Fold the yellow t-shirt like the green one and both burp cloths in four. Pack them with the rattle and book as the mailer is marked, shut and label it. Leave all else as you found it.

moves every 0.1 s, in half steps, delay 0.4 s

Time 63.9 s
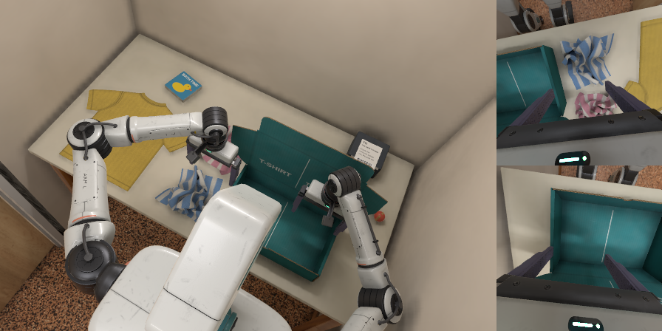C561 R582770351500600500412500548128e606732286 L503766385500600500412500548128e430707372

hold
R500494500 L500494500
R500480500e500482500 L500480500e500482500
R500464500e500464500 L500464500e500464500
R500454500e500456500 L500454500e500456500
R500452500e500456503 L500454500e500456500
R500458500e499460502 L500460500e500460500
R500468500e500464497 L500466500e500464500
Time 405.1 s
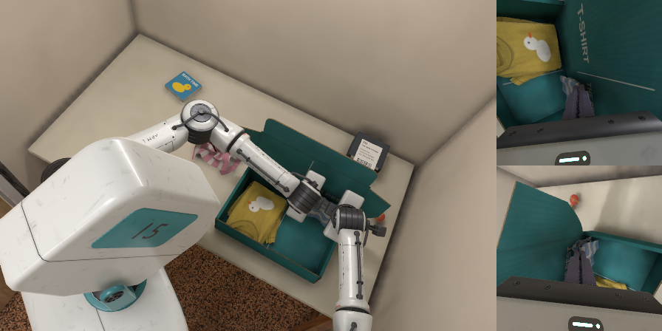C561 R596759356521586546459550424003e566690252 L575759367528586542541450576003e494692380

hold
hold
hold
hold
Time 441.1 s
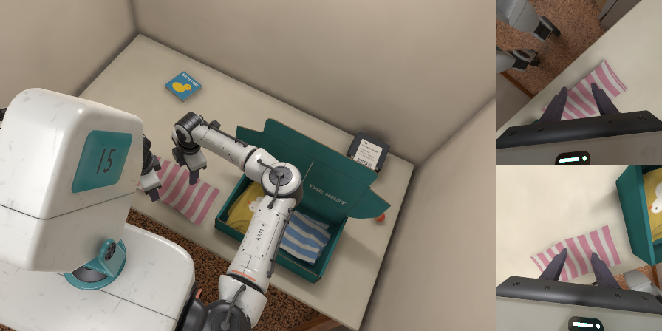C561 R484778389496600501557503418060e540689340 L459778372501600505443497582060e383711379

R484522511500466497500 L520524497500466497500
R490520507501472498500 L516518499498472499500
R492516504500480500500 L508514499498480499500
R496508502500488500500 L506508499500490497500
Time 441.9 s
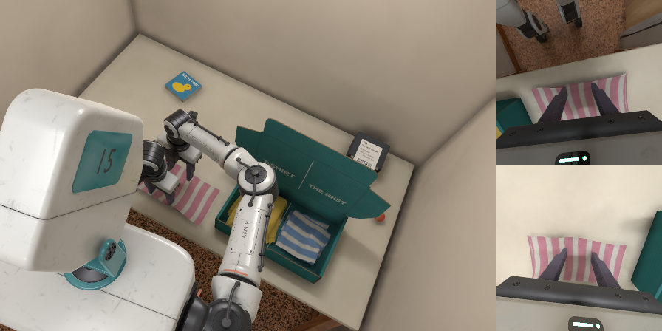C561 R478785393498600497587500451060e529697343 L466786371502600503413500549060e390718377

R502518514501496498500 L504518508499494502500
R505536524504490498500 L508536513496490502500
R503540520503492500500 L507540510496492502500
R501534508503496500500e483514503 L503534502
R499524502 L501526498500498500500
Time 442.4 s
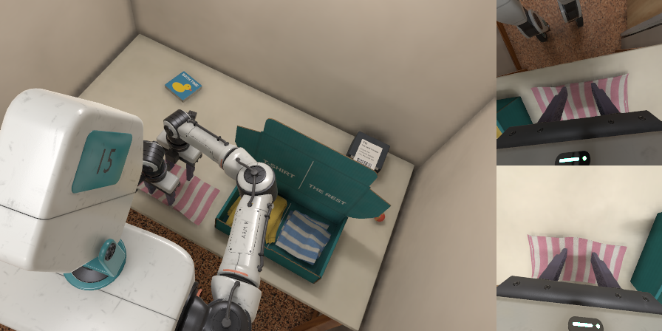C561 R478786393498600497587500451060e529697343 L466786371502600503413500549060e390718377

R500516500 L500518500
R500510500
hold
R500510500500500500490 L498508499500500500490
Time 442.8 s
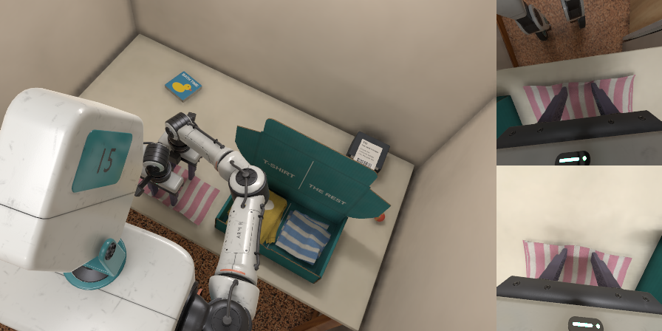C561 R479794396500600499590500456060e524701343 L467794373500600501410500544060e392722376

hold
hold
hold
hold
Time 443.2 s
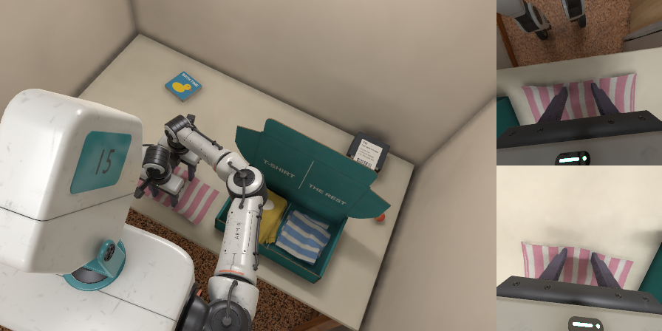C561 R479795396500600500590500456060e524702343 L467795373500600501410500544060e392722376

hold
R500510500499500502492 L497510500499500502492
hold
R501510498500500500497 L497510500500500500497
hold
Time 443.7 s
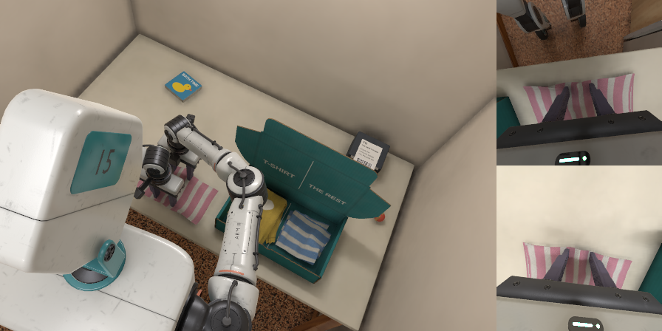C561 R478795397500600500590500456050e524702343 L467795373501600501410500544050e392722376

R501510498500500500493 L497510500499500502493
hold
hold
hold
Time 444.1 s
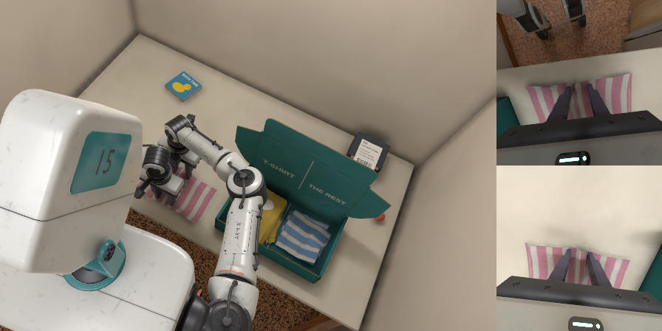C561 R478795397499600500590500456040e524702343 L467795373501600501410500544040e392722375

R500510500497500500490 L497510500500500500490
hold
R501510498500502500500
hold
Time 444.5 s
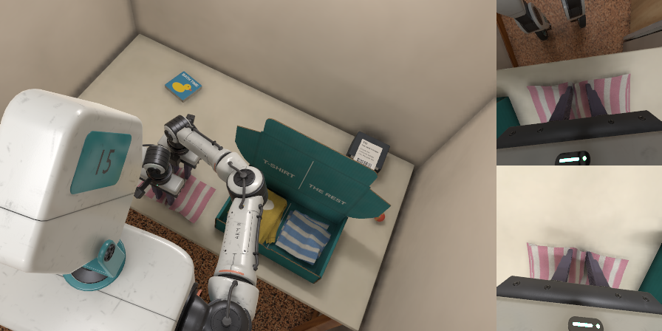C561 R478795397500600500590500456033e524702343 L467795373500600501410500544033e392722376

R501510498500500500490 L497510500499500502490
R501510498500500500490 L497508500499500502490
R503510500500500500493 L497508500500500500493
R503510500498500499493 L497508500500500500493
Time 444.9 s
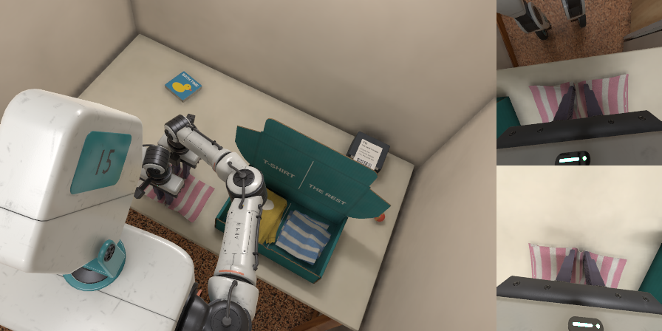C561 R478795397500600500590500456023e524702343 L467795373501600501410500544023e392722376

R501510498498500499493 L497508500500500500493
hold
R503510500499500502494
L497510500499500502500
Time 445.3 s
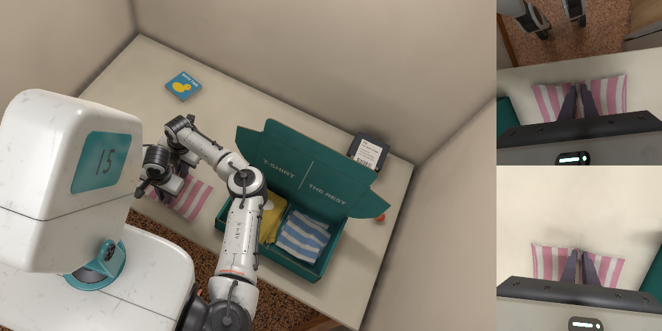C561 R478795397500600500590500456014e524702343 L467795373501600501410500544014e392722376

hold
hold
hold
hold
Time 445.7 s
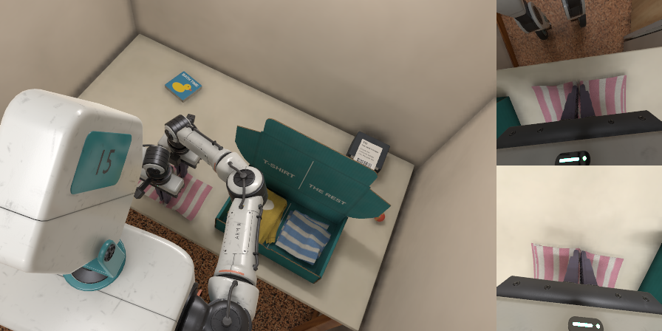C561 R479795396499600499590500456005e524702343 L467795373501600501410500544006e392722375

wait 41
L497508500
R502508501
L497506500
R500506500
R500504500 L497504500
R502502501 L497500500
R502500501
R500498500500500500495 L497498500
R500498500 L497496500
R502498501
R502498501 L500498500
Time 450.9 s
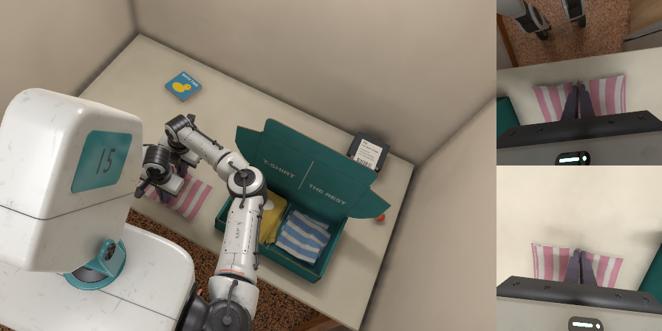C561 R479795396499600499590500456005e524702343 L467795373500600501410500544006e392722376

R500498500
hold
hold
hold
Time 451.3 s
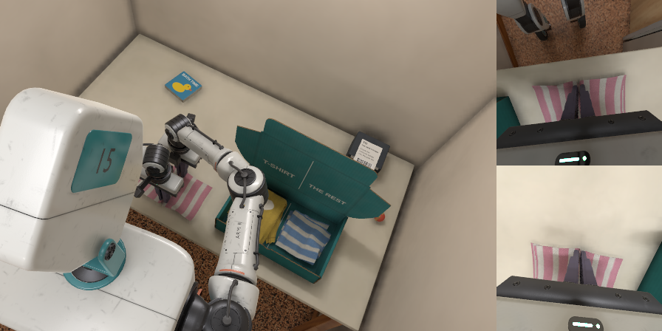C561 R479794396499600499590500456004e524702343 L467794373500600501410500544006e392722376

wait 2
R500494500 L500494500
R500486500 L500486500
R500480500 L500478500
R500474500 L500474500
R502470501 L500472500
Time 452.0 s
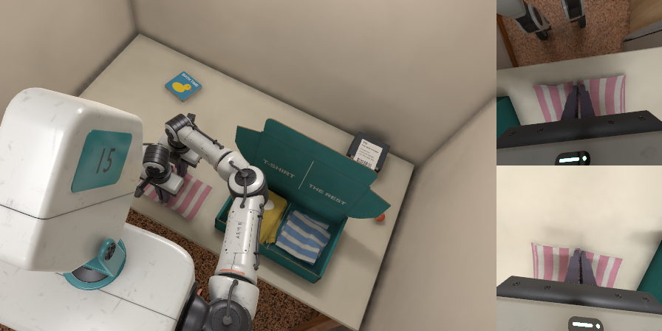C561 R479794396499600499590500456003e525701343 L467794373500600501410500544006e392722376

R500472500 L501474498
R500478500 L500478500
R502484501 L500484500
L500492500
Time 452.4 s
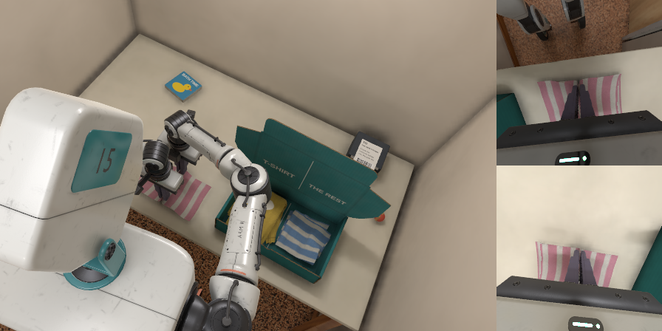C561 R479788396499600499590500456003e526698343 L467788373500600501410500544006e392719377

hold
R500500500
hold
R500498500 L498498499
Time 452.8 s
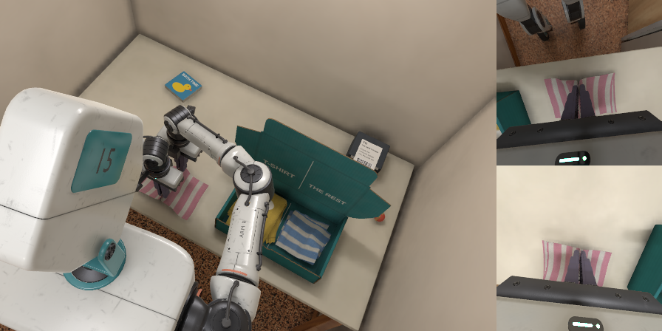C561 R479784397499600499590500456003e527696343 L467784373500600501410500544006e392718377

R500486500501502498500 L498486499e498486506
R500468500501504498500 L500470500500502500500
R503450500500504500500e510466500 L500450500500504500500
R504440498500504500500e513458499 L500438500500506500500
R504438498500506500500 L500438500500506500500
R505442496498508499500 L498442499499506502500
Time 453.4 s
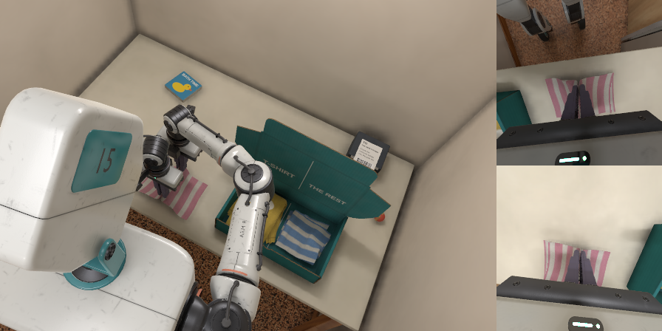C561 R479782396500600499589500455003e528694343 L467782373500600501410500544006e392715378

R508448496498512499500 L500448500499512502500
R509454494500520500500 L503454500500520500500
R514458491500526500500 L506458499500526500500
R518458486498530499500 L505460496499532502500
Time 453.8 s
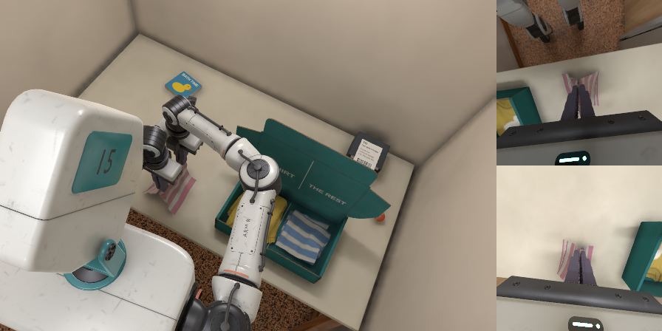C561 R479770396499600500588501452003e530687343 L467770373501600501412500548006e392711380

R521460481497534500500e528468489 L511460496500534500500e511462508
R527462477499534502500e535466483 L512462497500532500500e510452507
R533466472500534500500 L514464495500532500500e515458506
R537468467498532499500 L518468493500532500500e519472504
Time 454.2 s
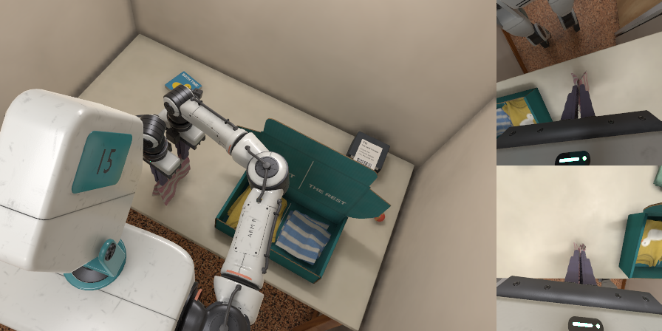C561 R481760395500600500580500440003e534682341 L467760373501600501420500560006e394706382

R540468465498532499500 L520470493500532500500e520470503
R543472462500534500500 L522472491500534500500e522460501
R545476459499534502500 L523476492500534500500e522468501
R546480457497532500500 L523480492500532500500
